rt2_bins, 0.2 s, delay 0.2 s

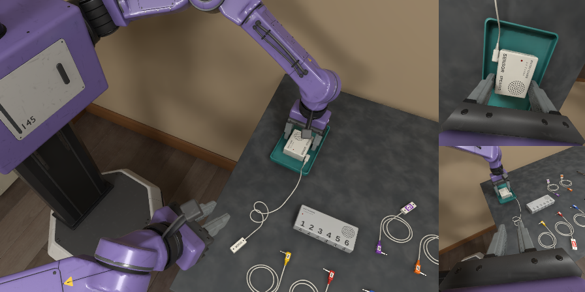R 588 -20 198, 18 81 -56, 97 -22 0, 25. L 629 372 18, 0 0 -100, -100 -5 0, 72. Camera 720 -223 762, -30 49 -82, 85 53 1

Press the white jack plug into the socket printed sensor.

0 128 128 128 128 128 128 188 128 128 156 128 128 128 60
